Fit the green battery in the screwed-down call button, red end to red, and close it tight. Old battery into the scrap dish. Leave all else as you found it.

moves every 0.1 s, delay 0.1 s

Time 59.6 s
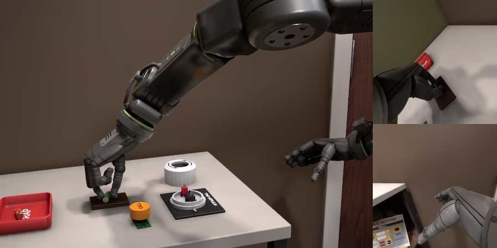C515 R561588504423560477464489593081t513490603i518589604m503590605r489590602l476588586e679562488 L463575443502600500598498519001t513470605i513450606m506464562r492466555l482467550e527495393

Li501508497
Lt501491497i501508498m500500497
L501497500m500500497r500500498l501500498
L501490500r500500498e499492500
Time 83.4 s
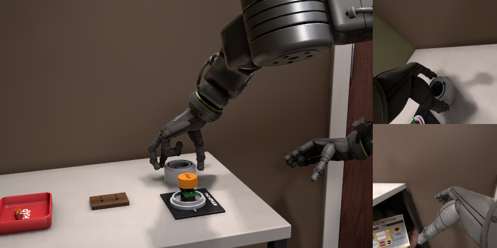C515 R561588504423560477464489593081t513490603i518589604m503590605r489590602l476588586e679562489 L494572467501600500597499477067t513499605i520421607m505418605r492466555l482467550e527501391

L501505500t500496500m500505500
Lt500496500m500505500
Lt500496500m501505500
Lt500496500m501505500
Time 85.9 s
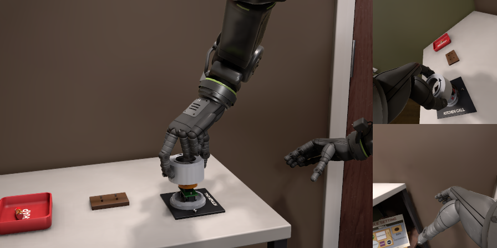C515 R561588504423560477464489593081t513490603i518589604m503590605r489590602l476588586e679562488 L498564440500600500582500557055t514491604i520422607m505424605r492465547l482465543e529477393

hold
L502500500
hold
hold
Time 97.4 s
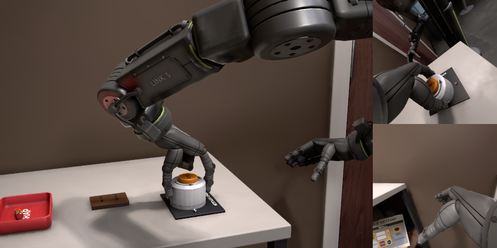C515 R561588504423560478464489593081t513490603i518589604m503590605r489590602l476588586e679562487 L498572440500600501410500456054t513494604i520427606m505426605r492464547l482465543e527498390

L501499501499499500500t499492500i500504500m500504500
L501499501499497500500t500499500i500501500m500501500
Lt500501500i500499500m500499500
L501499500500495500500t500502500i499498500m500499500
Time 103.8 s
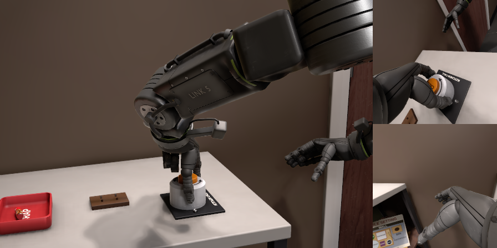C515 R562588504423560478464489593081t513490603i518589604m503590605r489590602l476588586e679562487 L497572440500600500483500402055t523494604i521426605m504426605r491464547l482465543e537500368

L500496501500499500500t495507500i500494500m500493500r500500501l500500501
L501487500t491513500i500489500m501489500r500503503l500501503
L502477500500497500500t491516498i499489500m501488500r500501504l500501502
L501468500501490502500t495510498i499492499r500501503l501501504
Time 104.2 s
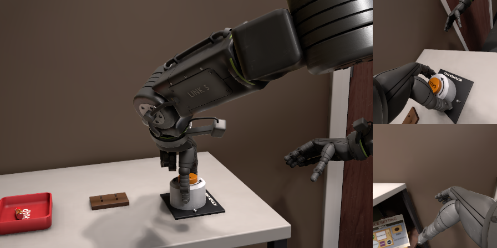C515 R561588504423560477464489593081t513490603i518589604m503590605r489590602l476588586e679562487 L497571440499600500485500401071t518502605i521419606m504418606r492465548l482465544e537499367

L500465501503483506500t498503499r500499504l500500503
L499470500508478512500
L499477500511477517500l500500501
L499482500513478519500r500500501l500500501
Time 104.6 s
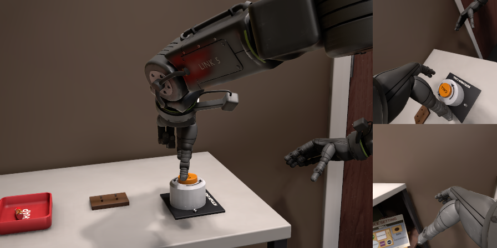C515 R561588504423560477464489593081t513490603i518589604m503590605r489590602l476588586e679562487 L496559440490599504505505400080t513511603i520411604m505410606r492465553l481466548e544494358

L500485502513479518500
L501486503513480517500r500501501
L501487503513481517500l501500501
L501487502512482517500r500501501l501501501e515518488
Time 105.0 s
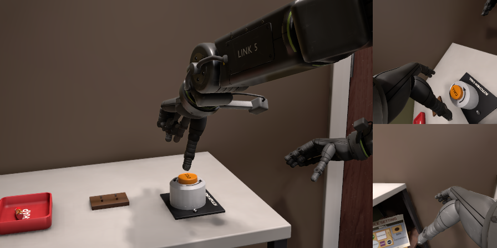C515 R561588504423560477464489593081t513490603i518589604m503590605r489590602l476588586e679562487 L494555440469594512526521406080t513511603i520411604m505410606r492465554l481466549e549494352

Re500502500 L500488502510484515500e511517492
L499489502508487512500
L499492501505492508500
hold
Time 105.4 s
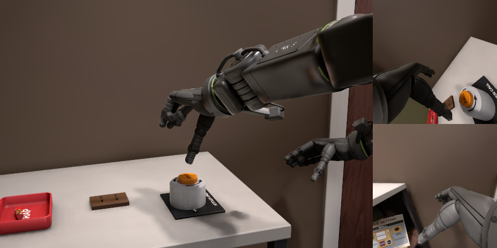C515 R561588504423560478464489593081t513490603i518589604m503590605r489590602l476588586e679562488 L494550441449585515539539417080t513511603i520411604m505410606r492466555l482467550e553500349

hold
L501500500500500500500
hold
hold
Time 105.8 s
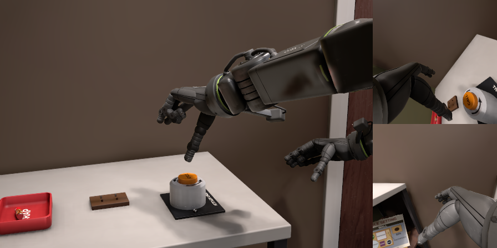C515 R561588504423560477464489593081t513490603i518589604m503590605r489590602l476588586e679562488 L493550441447583516540541418080t513511603i520411604m505410606r492466555l482467550e553500349

L501499501
hold
hold
hold
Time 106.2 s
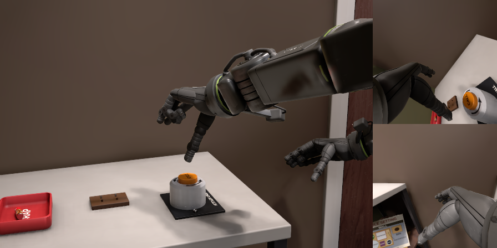C515 R561588504423560477464489593081t513490603i518589604m503590605r489590602l476588586e679562488 L493550441447583516540541418080t513511603i520411604m505410606r492466555l482467550e553500349

hold
hold
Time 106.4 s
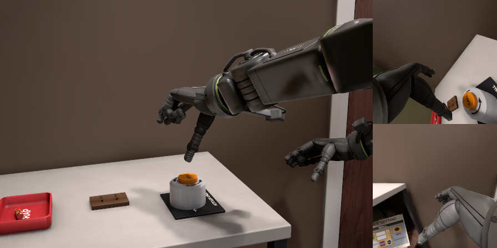C515 R561588504423560477464489593081t513490603i518589604m503590605r489590602l476588586e679562488 L493550441447583516540541418080t513511603i520411604m505410606r492466555l482467550e553500349

hold
hold
hold
hold
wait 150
done
